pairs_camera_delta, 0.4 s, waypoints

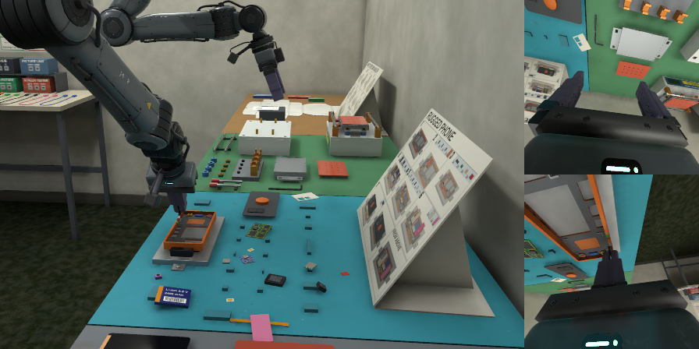R -182 67 1069, 4 64 76, -100 -3 7, 3. L 46 -226 1331, 34 90 27, 7 -31 95, 94. Base. Camera 458, 1 -95 -31

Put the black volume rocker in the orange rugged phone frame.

R: position x=+0 y=+2 z=+1 rotation rx=-1.5 ry=-0.1 rz=+0.5 grip=+1 | L: position x=+0 y=+0 z=+0 rotation rx=-0.1 ry=+0.0 rz=+0.0 | base forward=+0 left=+0 turn_left=+0.0
